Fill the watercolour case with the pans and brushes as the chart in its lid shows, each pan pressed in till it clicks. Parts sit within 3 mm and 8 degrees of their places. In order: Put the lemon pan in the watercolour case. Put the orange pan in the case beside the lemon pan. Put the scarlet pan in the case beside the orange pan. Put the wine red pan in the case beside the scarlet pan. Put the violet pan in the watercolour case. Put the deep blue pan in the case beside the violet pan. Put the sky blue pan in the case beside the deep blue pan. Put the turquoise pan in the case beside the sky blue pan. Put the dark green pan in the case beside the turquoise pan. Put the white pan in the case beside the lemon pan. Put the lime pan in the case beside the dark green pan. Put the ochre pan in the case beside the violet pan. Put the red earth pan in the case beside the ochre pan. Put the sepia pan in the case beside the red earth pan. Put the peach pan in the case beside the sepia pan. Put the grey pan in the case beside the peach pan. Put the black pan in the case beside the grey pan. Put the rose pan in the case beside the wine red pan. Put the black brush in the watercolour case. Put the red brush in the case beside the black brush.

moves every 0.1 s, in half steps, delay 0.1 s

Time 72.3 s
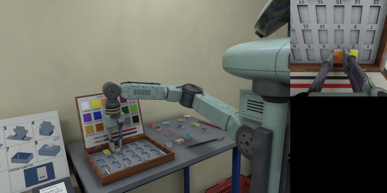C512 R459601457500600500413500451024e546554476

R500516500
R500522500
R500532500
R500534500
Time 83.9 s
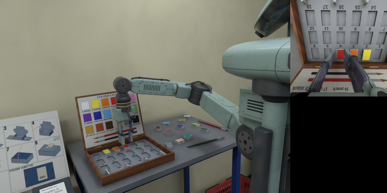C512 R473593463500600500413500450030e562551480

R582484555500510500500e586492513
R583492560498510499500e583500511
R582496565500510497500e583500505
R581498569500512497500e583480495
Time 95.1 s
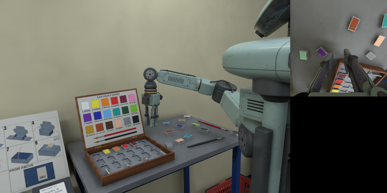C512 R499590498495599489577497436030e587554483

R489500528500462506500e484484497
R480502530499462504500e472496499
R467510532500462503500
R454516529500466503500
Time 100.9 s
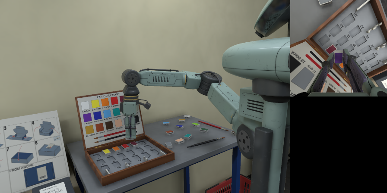C512 R475588458494600501480500402024e564542478

R461502459503538503500
R461502459503540503500
R461502459502540504500e448510487
R461500459502540504500e448514487
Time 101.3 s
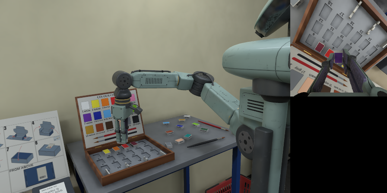C512 R467589449494600506453502412024e554541474

R464502459500538503500e453498481
R464502459502538504500
R463504458502540504500
R459508459502540504500
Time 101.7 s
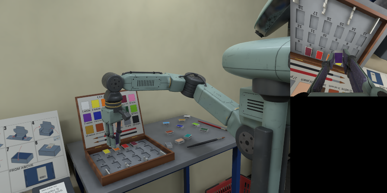C512 R459589440493599509429501429024e544540469

R453516463502536504500e444520476
R449524467502530504500e443530478
R460528479502520504500e457522482
R479524490
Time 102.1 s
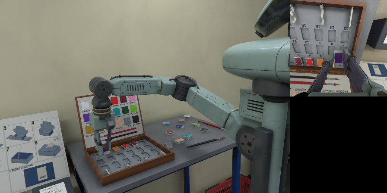C512 R449593433494599511414500449024e533544464

R496518499
R502512501500500500500
R502506501
hold
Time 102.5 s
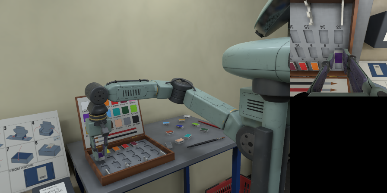C512 R447597432493599512413500451024e532545465

hold
R500510497500502500500
R501518496
R501518496
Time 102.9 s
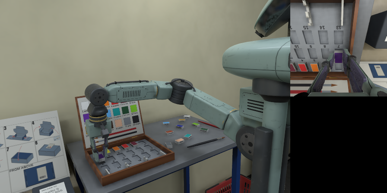C512 R447599432493599512413500451024e532546465

R500514500
R500514500
R500520500
R500530500
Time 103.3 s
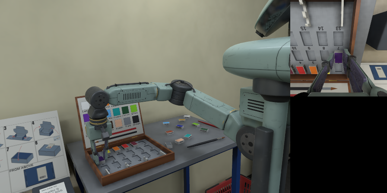C512 R448600432493599513413500451024e532547465

R500538500
R500534500
R500530500
R500516500
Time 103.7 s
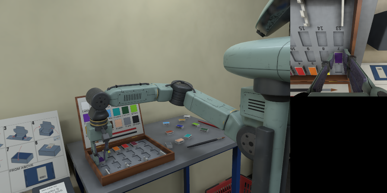C512 R448601432492599513413499451024e532548465

R500500500e501494498
R500496500e500492497
hold
hold
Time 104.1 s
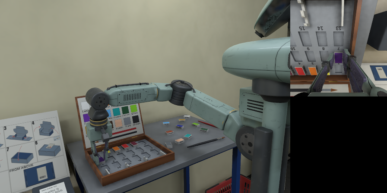C512 R448601432493599513413500451024e532547465

R498496499498500499510
R500496497498500499506
hold
hold
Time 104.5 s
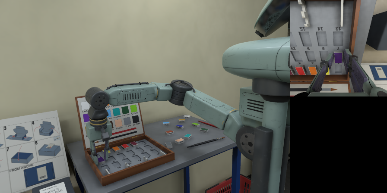C512 R447600432493599512413500451030e532547465

R502494501
R501480498
R512466508
R530458523500498500500
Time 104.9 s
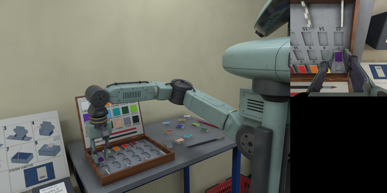C512 R448596432493599512413500451030e533545465

R552462544498494499500e556480527
R567478563497492497500e575490538
R575492575497492497500e584502543
R577498576498492496500e586510542
